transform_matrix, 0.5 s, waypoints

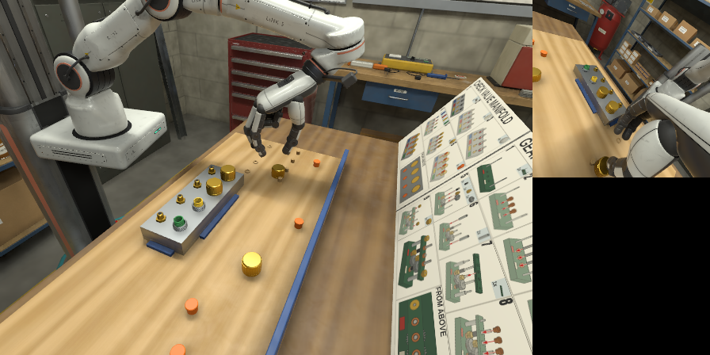R 634 -102 110, -1 -1 -100, -96 -27 2, 43, tips 21 34 177, 34 98 178, 9 99 178, -14 57 93, -30 55 85. Base. Camera 694 -722 454, -10 81 -58, 99 16 6
matrix: 0.271 -0.962 -0.014 0.634 -0.962 -0.271 -0.009 -0.102 0.005 0.015 -1.000 0.110; gripper: 0.043; thumb: 0.021 0.034 0.177; index: 0.034 0.098 0.178; middle: 0.009 0.099 0.178; ring: -0.014 0.057 0.093; little: -0.030 0.055 0.085
base: 0.000 0.000 0.000

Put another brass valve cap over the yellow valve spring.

matrix: 0.386 -0.923 -0.006 0.651 -0.923 -0.386 -0.006 -0.082 0.003 0.008 -1.000 0.110; index: 0.035 0.099 0.178; middle: 0.009 0.099 0.179; little: -0.030 0.056 0.084
